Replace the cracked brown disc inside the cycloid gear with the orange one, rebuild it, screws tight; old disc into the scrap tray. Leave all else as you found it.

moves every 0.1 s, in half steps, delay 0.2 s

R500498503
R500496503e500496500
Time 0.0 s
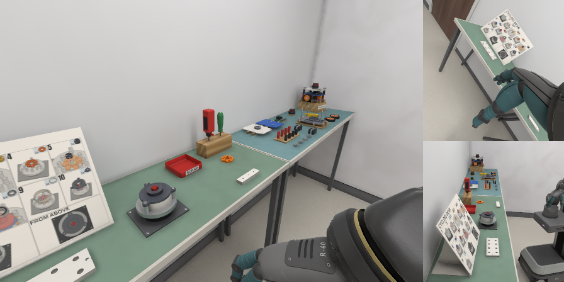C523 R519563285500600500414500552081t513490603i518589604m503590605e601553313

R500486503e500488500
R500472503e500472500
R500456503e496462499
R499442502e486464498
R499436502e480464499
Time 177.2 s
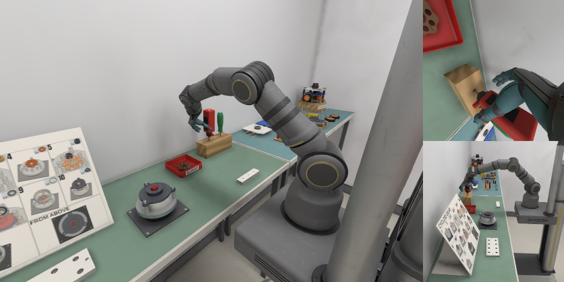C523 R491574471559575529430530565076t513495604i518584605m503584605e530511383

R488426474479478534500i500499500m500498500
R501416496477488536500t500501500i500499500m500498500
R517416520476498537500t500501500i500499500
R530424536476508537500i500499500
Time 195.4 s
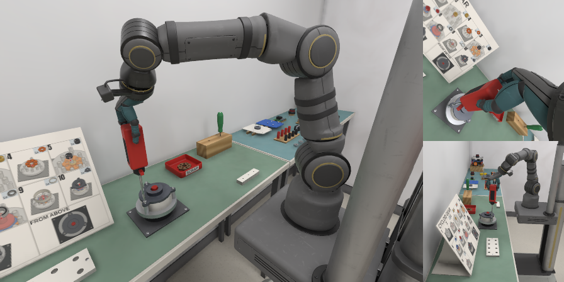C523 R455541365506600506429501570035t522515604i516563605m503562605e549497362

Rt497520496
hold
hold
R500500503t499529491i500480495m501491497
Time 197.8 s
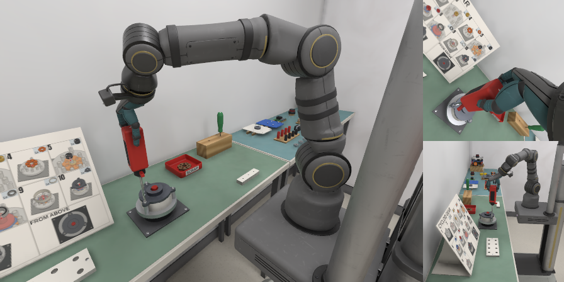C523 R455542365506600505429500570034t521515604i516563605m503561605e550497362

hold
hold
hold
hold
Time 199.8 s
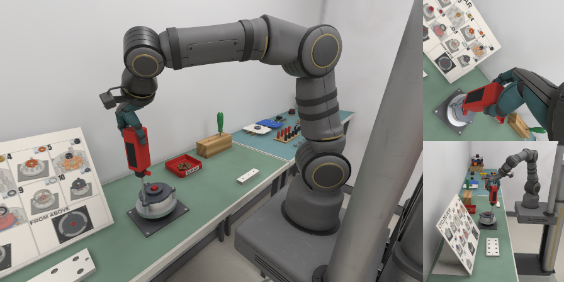C523 R454543364505600506427499568035t504514604i519559604m505564605e550497362

hold
R503502505498498496500t522537486i497483495m498486496
R502490504500484497500t520533489i497485496m498487497
R502484504500470497500t519531491i497486497m498488498
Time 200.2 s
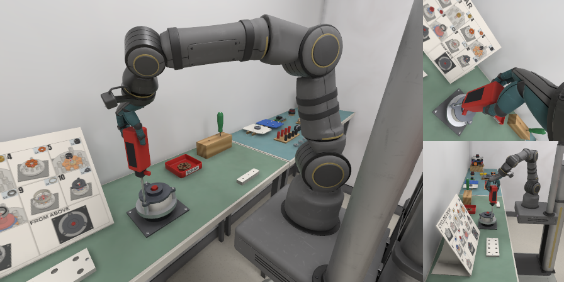C523 R454543365505600506427499568036t506513604i520559605m504564605e550497362

R502484504498462499500t517529492i498487497m499488497
R502486504498458499500t515528492m499489497
R503488503500458500500t512527493i499487497m499490497
R503486503500456500500t510526493m500491497
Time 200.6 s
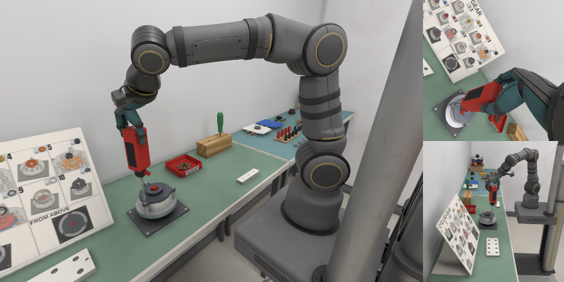C523 R454542365505600507415501552037t513513605i518561605m503563606e555496362

R502486501500456500500t508525494m500493498
R502484501499464502500t505524494
R502486501499478502500t503523494
R504492501
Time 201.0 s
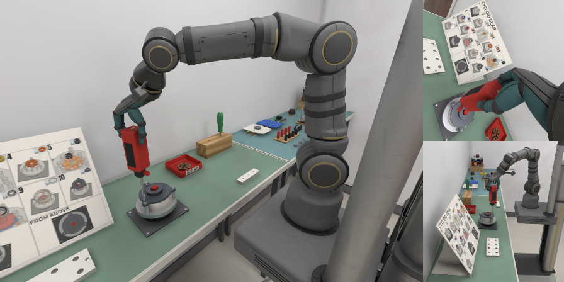C523 R454542365503600508404501528035t522514605i517563606m502561605e558495362

Rt497521495i500484496
hold
Rt495520495m501496498
hold
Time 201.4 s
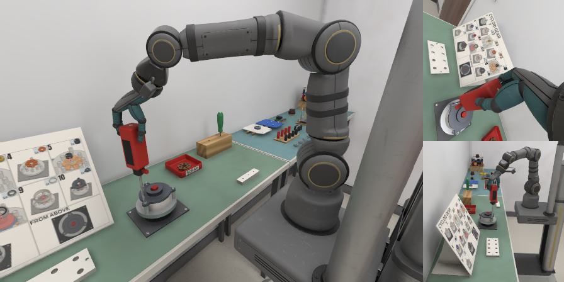C523 R454540365502600508402500521034t526515604i516563606m501560605e558495362

hold
Rt495521496m501495499
R502500501
hold
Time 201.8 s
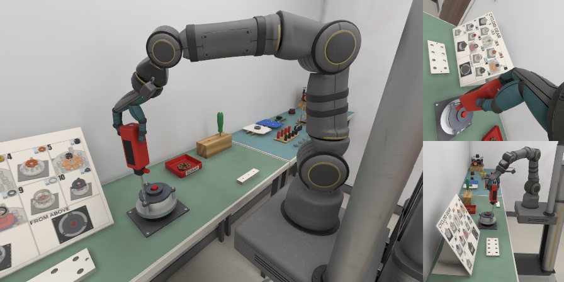C523 R455541365502600508402500521034t524515604i516563605m502561605e558495362

hold
Ri501485497m501494498
hold
Rt497522495
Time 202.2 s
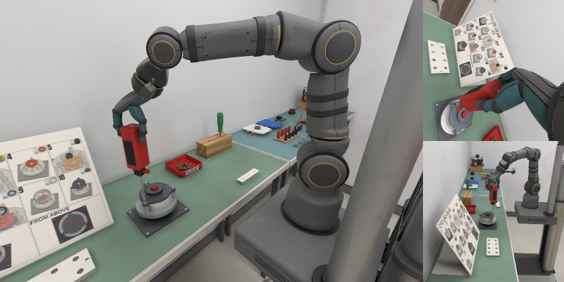C523 R455541365502600508402500521035t521514605i516563605m502561605e558495362

R502494504
R501484508500504500500
R498474514500510500500
R492474530500522500500
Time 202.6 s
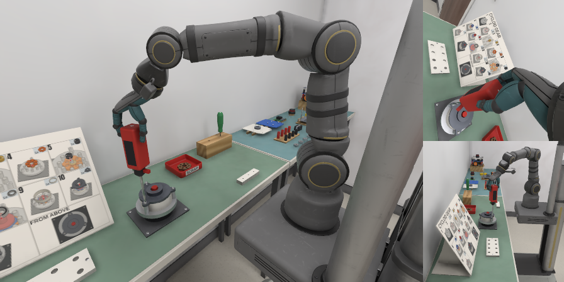C523 R455541365502600508402500521036t520514605i517563606m502562605e558495362

R489482546501532498500
R486492559503540500500
R485496564503544500500
R485498564502544501500
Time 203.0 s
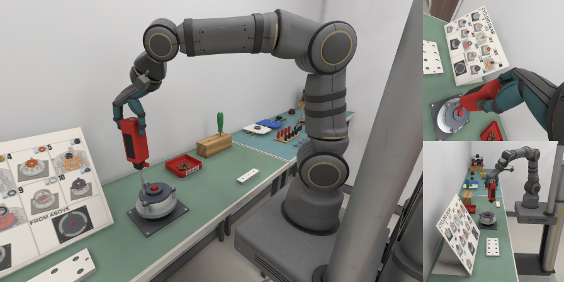C523 R453537370504600508406501534036t520514605i517563606m502562605e555496363

R485498564502544501500
R485498561502542501500
R487500555503540500500
R491504542503530500500
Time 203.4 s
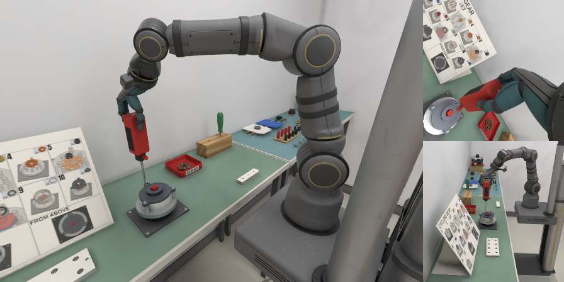C523 R451538381506600508418500557036t520514605i517563606m502562605e549498365

R495508527
R498506512502506501500
hold
R502500501
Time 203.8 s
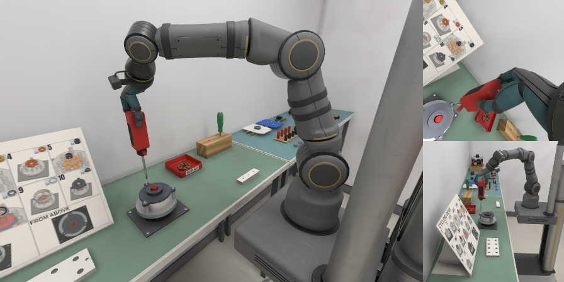C523 R449539387507599508428500570036t520514605i517563606m502562605e545499366

hold
hold
hold
hold
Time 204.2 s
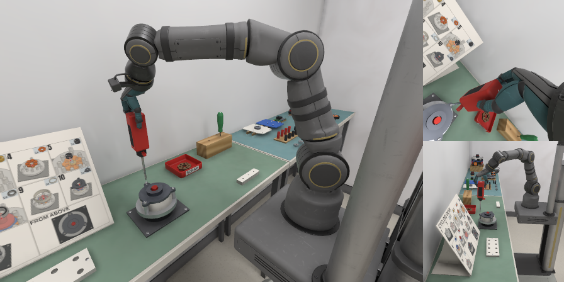C523 R449539387507599508428499570036t520514605i517563606m502562605e545499366

hold
R502494501
hold
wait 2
R500502503497502500500
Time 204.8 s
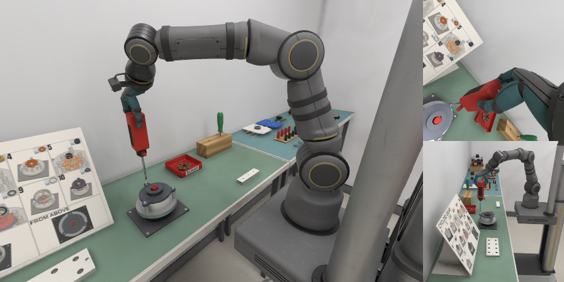C523 R449539387507599508428499570036t520514605i517563606m502562605e545499366

R500506503
R500510503
R500510503498500499500
R502508501
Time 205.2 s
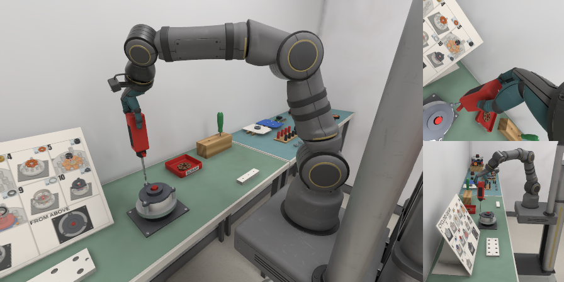C523 R449540387507600507429500570036t520514605i517563606m502562605e545499366

hold
hold
hold
R500500503t499526493i499482496m501492498
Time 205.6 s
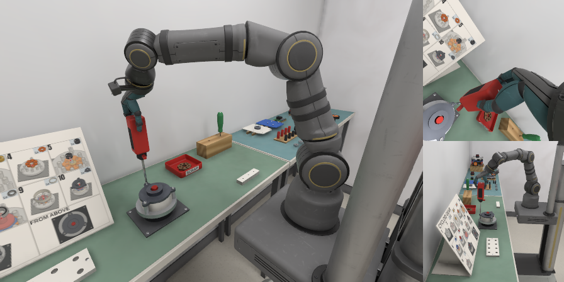C523 R449541387507599507429500570036t520514605i517563606m502562605e545499366

R500502503t500536486i500475492m501488496
R500508503t500538486
R502512501t500538485i500473491m501487496
R502514501
R502514501
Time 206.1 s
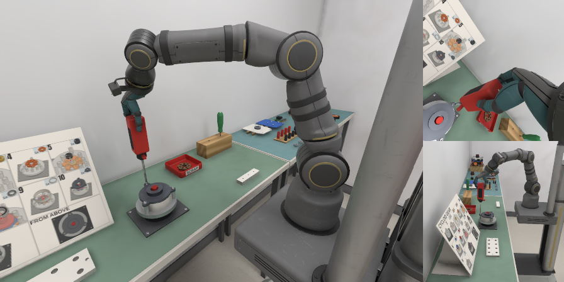C523 R449542387507600507429500570035t521515605i518563606m503561605e545499366

R500514503
R500514503
hold
hold
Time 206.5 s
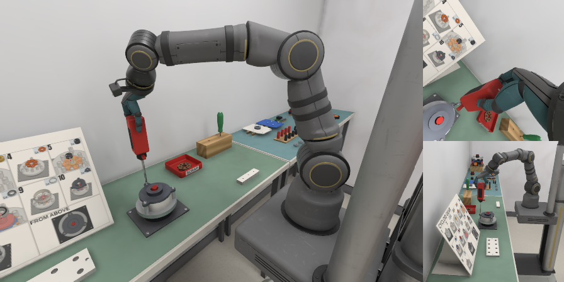C523 R449542387506600507429500570034t522516605i516563606m502561605e545499366

R500514503
hold
hold
hold
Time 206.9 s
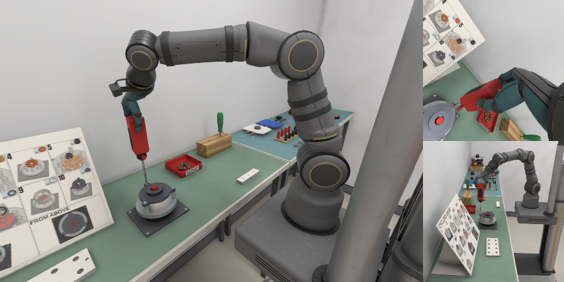C523 R449542387506600507429500570034t522516605i516563606m502561605e545499366

Rt497537486
hold
R502514501
hold
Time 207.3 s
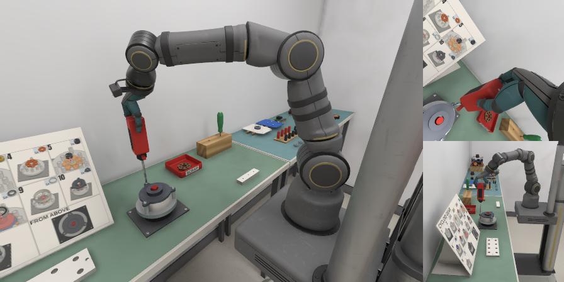C523 R449542387506600507429500570034t522515605i516563606m502561605e545499366

hold
hold
hold
hold
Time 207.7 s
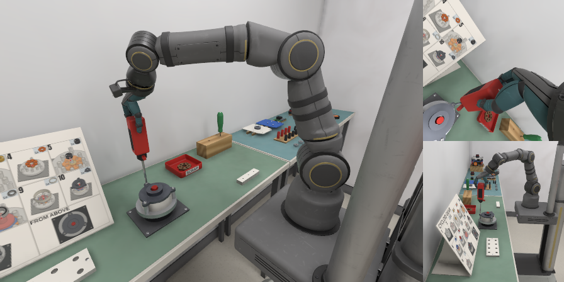C523 R449542387506600507429500570034t521515605i516563606m502561605e545499366

hold
R500512503
hold
R500512503
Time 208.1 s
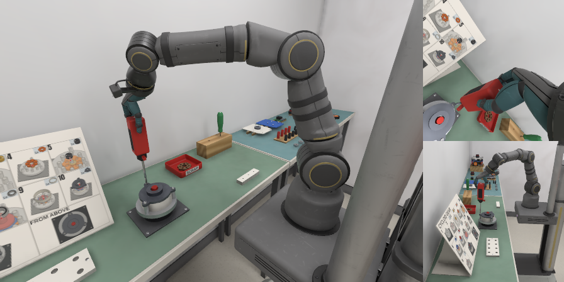C523 R449543387507600507429500570034t521515605i516563606m502561605e545499366

hold
R500512503t496537486
hold
R500512503
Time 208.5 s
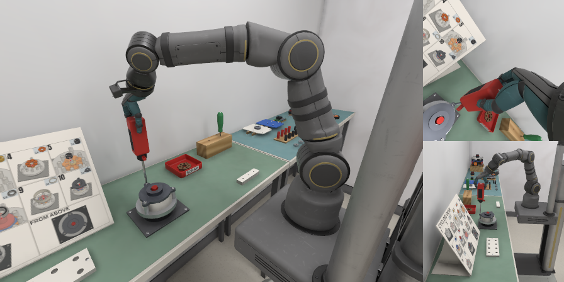C523 R449543387507600507429500570034t521515605i516563606m502561605e545499366

hold
hold
hold
Rt503538485i500474491m501485495
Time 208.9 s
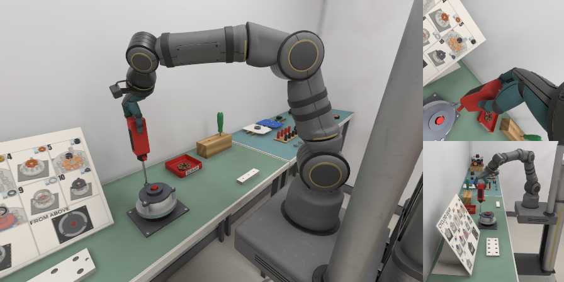C523 R449543387507600507429500570035t518515605i516563606m502562605e545499366

hold
R502512504t509539485m500484495
Rt512540485i500477493
hold
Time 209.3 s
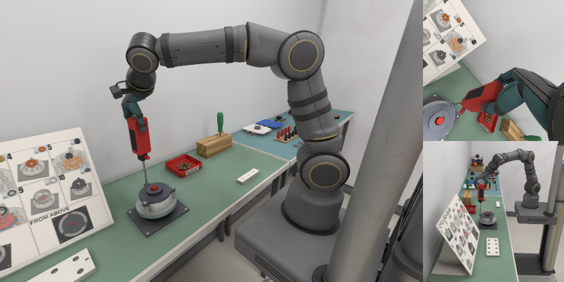C523 R449543387506600507428500570036t508514604i517561605m503563605e545499366

Rt517541484
hold
Rt520542483
hold
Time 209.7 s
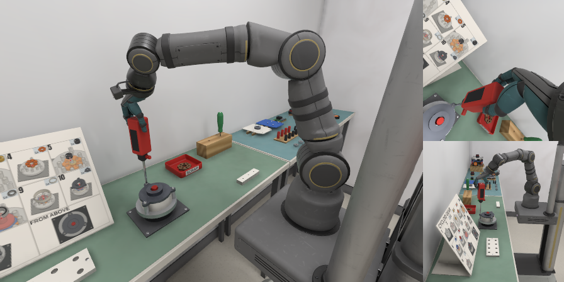C523 R449543387506600508427499569036t506513604i518559605m503563605e545499366

R502504504500496497500t521538486i498482494m499486496
R502490504500482497500t519535489i498484496m499487497
R502484504498468499500t518532490i498485496m499488497
R502484504498462499500t516531491i499486496m499489497
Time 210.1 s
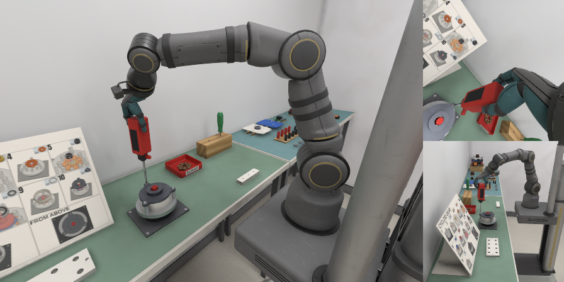C523 R449543387506600508425499566036t508512604i517560605m503563605e546499366

R503486503498458499500t513529492i499486497m500490498
R503488503500458500500t511528493i500487497m500491498
R503486500500456500500t509527493m500492498
R503486500499456502500t506525493
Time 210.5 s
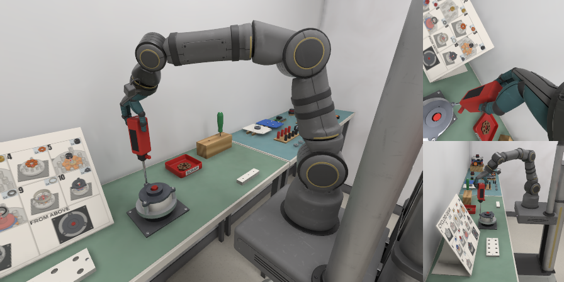C523 R449542387505599509413500549036t516512605i516561605m502562605e549498367

R503484500499464502500t504524494m501493498
R503486503499478502500i500484496
hold
Rt496521495
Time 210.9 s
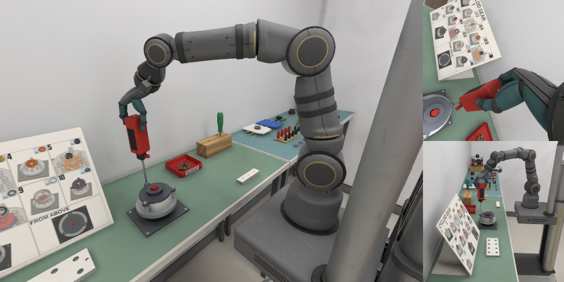C523 R449540387502600510403500524034t526515604i516563606m502560605e552497367

hold
hold
Rt494521495
hold
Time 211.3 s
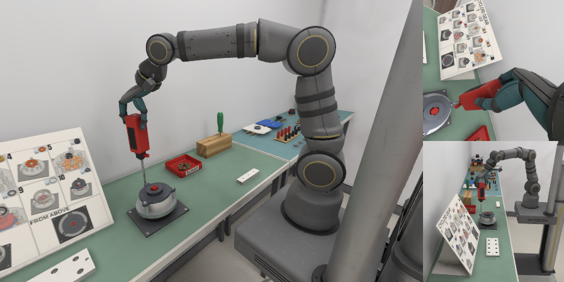C523 R449541387502600510402500521034t526515604i516563606m502560605e551497368

R503490503
R505478507
R513472524500504500500t495522495
R528474553500510500500
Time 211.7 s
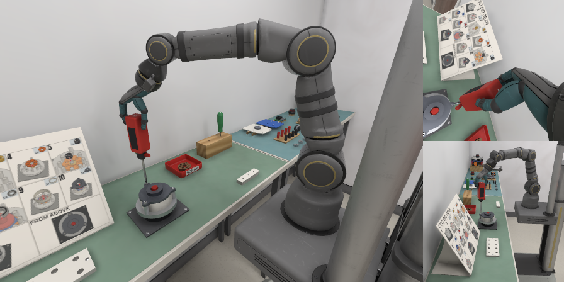C523 R449540387502600509402500522034t524515604i516563606m502560606e552497368

R543482582500516500500t495522495
R556486603500520500500
R562488616501522498500t496522495
R566490622501522498500
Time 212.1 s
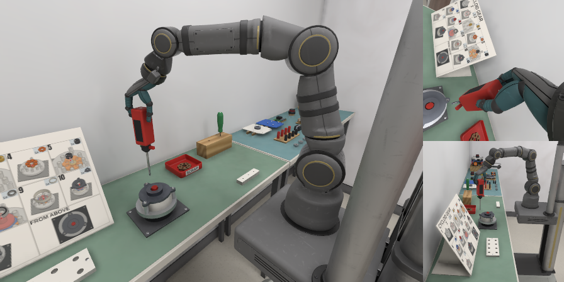C523 R454537396503600509404500527035t522514605i516563606m502561606e555496368

R565490624501524498500
R566492622500524500500
R566494622500524500500
R566496622500524500500
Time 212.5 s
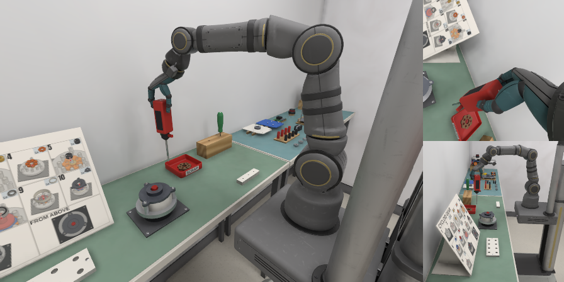C523 R463535414504599509408500538035t520514605i516563606m502561606e557496368

R565498624503522500500
R564500623503522500500
R564502623503522500500
R564506623500524500500
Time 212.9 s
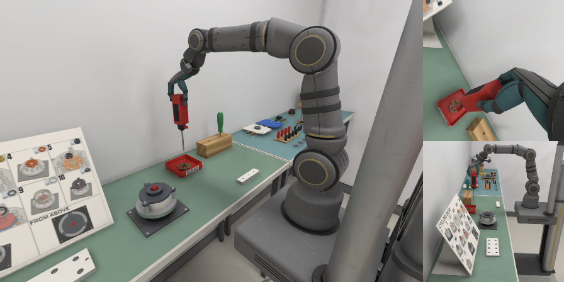C523 R476535437506599509415500552035t520514605i516563606m502561606e557497373

R564510623500524500500
R565514621503524500500
R563516620503522500500
R562518616503522500500
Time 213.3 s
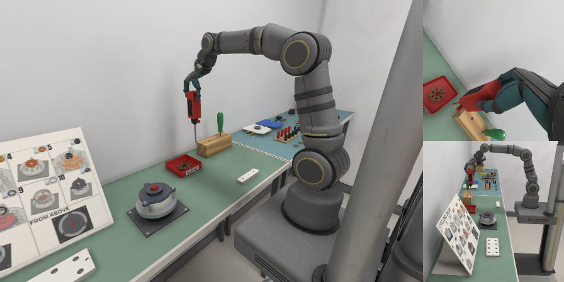C523 R485536455507599508421500562035t520514605i516563606m502561606e555498378

R550518598502518501500e480524548
R537518571500514500500
R522516539
R511516518501504498500
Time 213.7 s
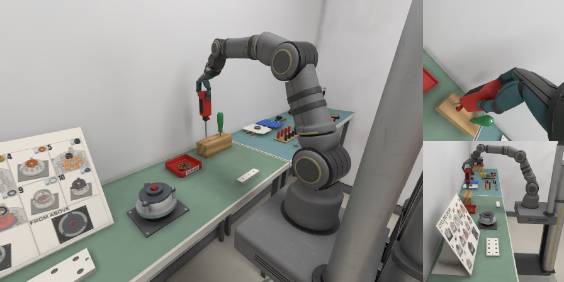C523 R496540476508599508431500572035t520514605i516563606m502561606e551503389

R505512507
R502506501
R500500500
hold
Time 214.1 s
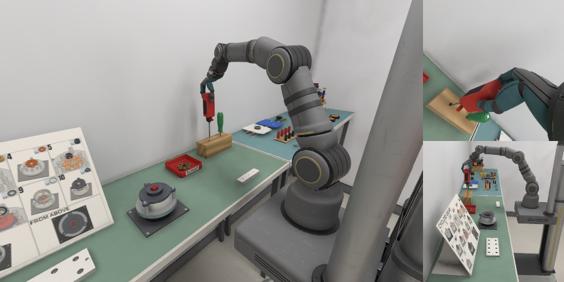C523 R498543480509599508432500574035t520514605i516563606m502561606e551504390

Rt497523495
hold
hold
hold
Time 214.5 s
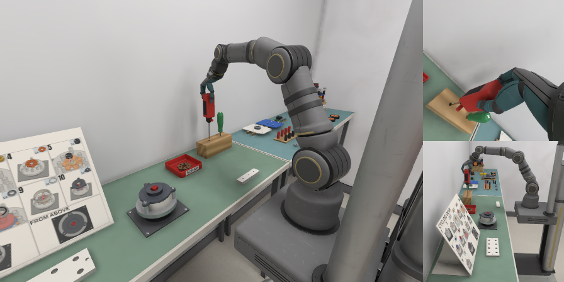C523 R498543480509599508432500574035t520514605i516563606m502561606e551504390

hold
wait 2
R497502497
R495506496499500502500
R495508496
